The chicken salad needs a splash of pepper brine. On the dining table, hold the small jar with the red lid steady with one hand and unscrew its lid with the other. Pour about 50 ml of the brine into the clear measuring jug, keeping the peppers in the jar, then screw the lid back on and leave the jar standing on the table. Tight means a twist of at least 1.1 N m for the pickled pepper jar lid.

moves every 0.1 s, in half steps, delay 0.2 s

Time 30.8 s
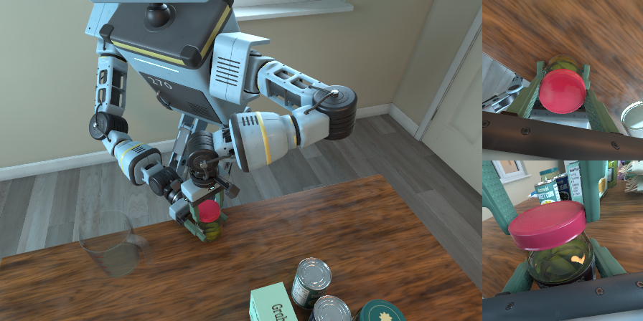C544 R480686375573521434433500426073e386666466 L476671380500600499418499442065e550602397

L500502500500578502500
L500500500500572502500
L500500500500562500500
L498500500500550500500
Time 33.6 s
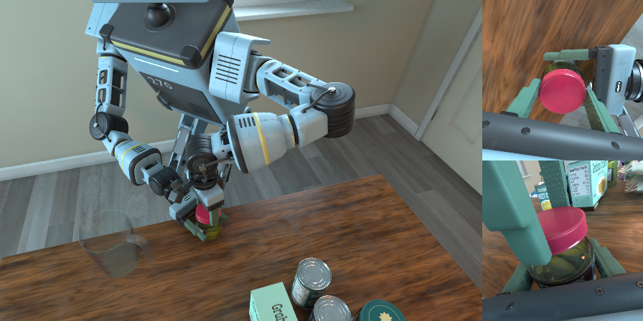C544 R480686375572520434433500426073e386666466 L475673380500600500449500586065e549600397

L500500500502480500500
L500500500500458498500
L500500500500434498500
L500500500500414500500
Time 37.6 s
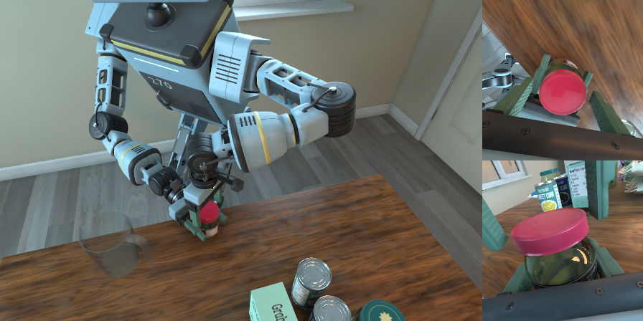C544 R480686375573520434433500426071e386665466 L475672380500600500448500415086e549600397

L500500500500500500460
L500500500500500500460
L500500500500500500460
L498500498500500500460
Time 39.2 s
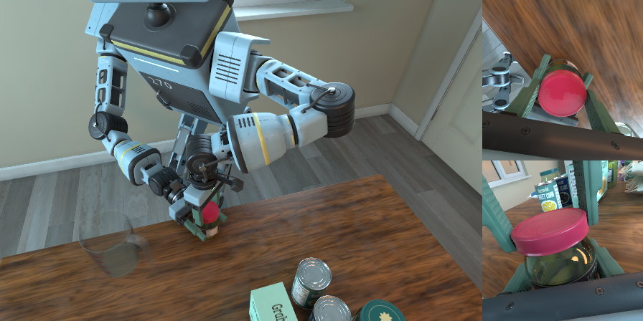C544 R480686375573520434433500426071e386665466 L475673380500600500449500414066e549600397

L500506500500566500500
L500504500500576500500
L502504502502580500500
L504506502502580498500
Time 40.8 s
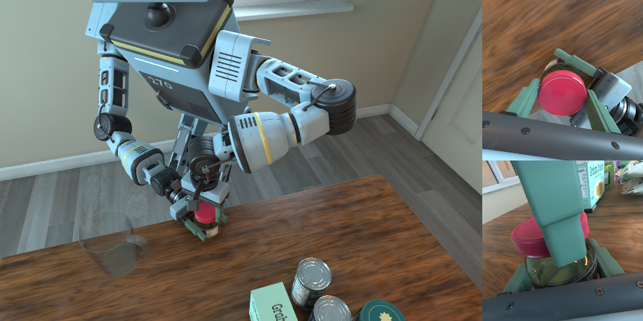C544 R480686375571518432431501428071e388668468 L474674380496600501412496547066e549598397

L506506500498514492500
L506506500498514492500
L506506500496514492500
L506508500
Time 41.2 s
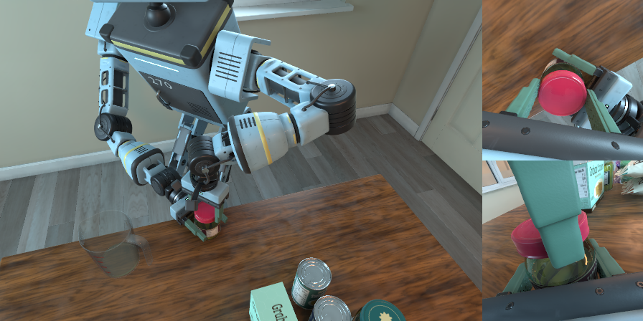C544 R480686375571518432431501428071e389668468 L474674380496600502414496550066e549598397

L506506500498512492500
L508506498498514494500
hold
L506508500496514492500
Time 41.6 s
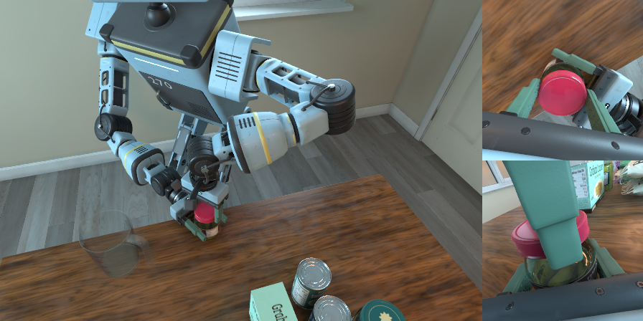C544 R480686375571518432431500428071e389668468 L474674380497600502415496553066e548598397

L506508500496518492500
L506506500496520492500
L508506498498522494500
L508506498498522494500
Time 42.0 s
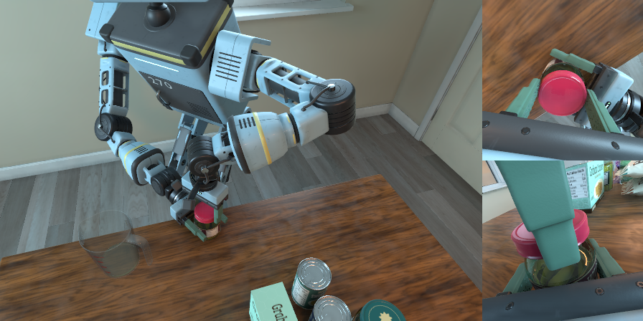C544 R480686375571518432431500428071e389668468 L474674380496600501418496557066e548598397

R500498500500500500500 L500500500500496500500
R500498500498498498500
hold
hold
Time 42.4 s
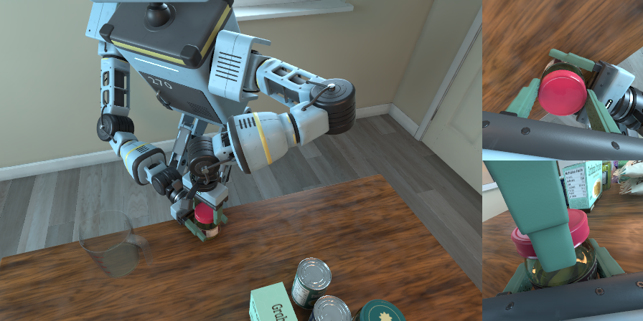C544 R481686375570519431430501429071e390669469 L475674380497600502421497561066e548598397

hold
hold
L498500500500498500520
L498498500
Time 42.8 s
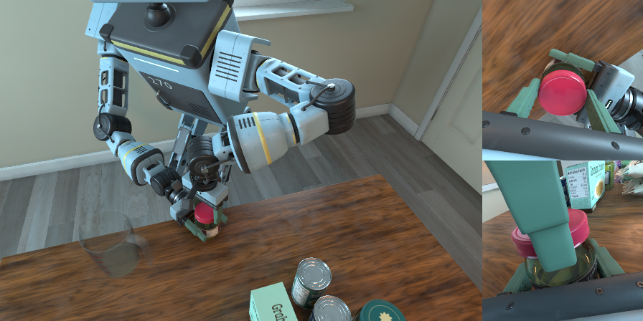C544 R480686375571519432431500428071e388668468 L474674380497600501420497560066e548597397

R500500500500502500539 L500494500
L500480500
R498502502 L500462502
R492502506 L502442506
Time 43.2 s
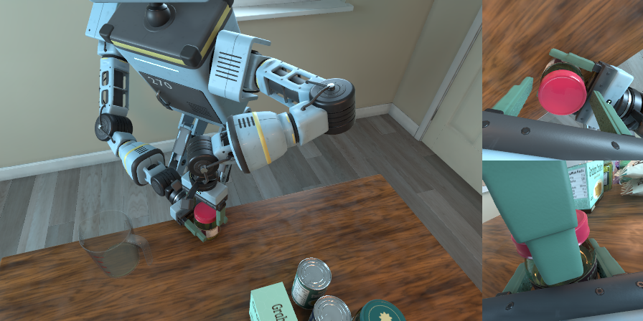C544 R480686375571518431430500428078e389668469 L474673380497600501420497559086e548597397

R486500514 L506426514
R471496527e473528533 L509418524
R457492543e458536547 L511418534
R442488556e448538560 L513426540
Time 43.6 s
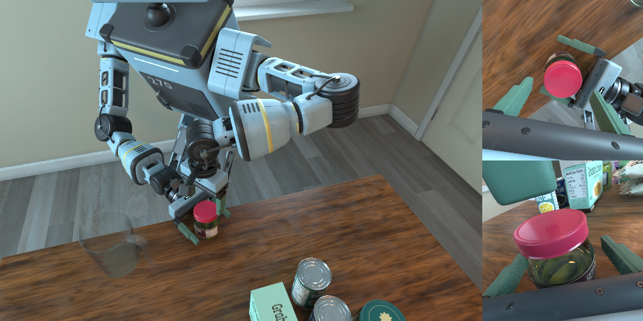C544 R479686376570518431430500428110e387670470 L475661381496600501420496559086e551594399

R436480560e446536566 L513440538
R440478556e448526558 L509458528
R450478548e453514544 L505476518
R467480533e465506529 L502490508
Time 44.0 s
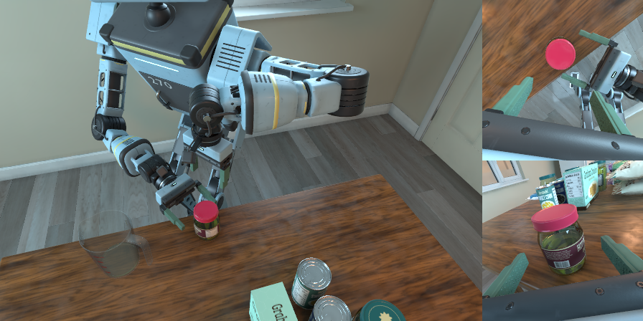C544 R467683387570519431430500428110e377678483 L477645389496600501419496559086e555591404

R481486519e479502515
R492492508
L500500500
hold
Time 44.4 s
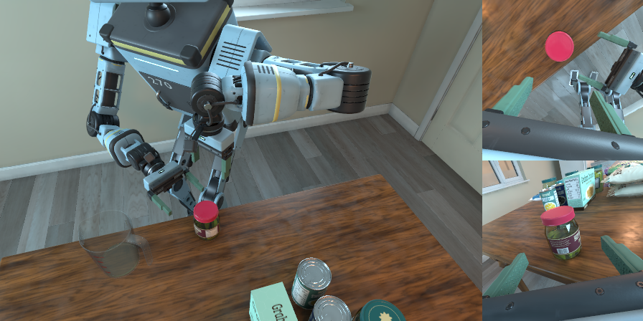C544 R459679395570519432430500428110e369680490 L478641392497600501419496559086e556591404

hold
R500500500
hold
hold
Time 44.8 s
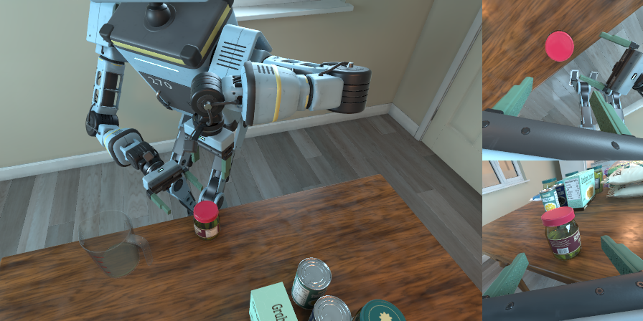C544 R458679396571518432430500428110e369680490 L478641392497600501419496559086e556590404

hold
hold
hold
hold
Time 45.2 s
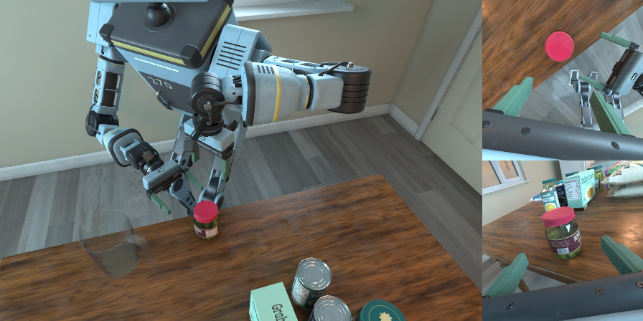C544 R458679396571518432430500428110e369680490 L478641392497600501419496559086e556590404

hold
hold
hold
hold
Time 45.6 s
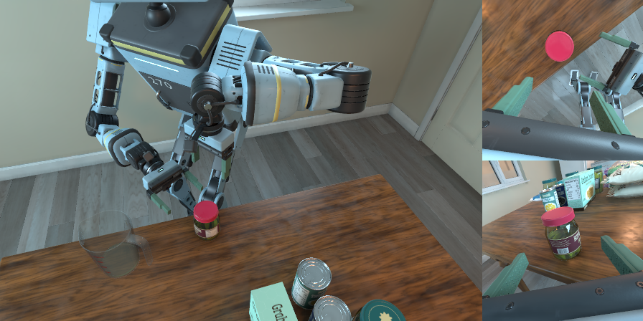C544 R458679396571518432430500428110e369680490 L478641392497600501419496559086e556590404

hold
hold
hold
hold
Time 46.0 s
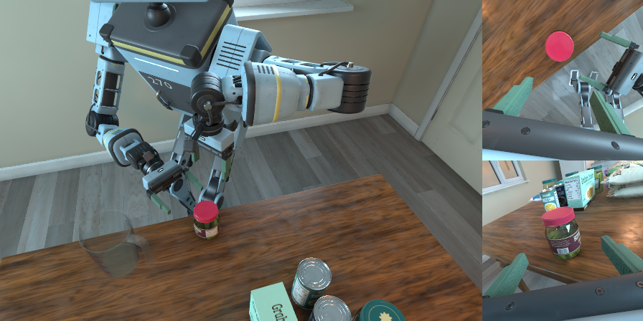C544 R458679396571518432430500428110e369680490 L478641392497600501419496559086e556590404

done
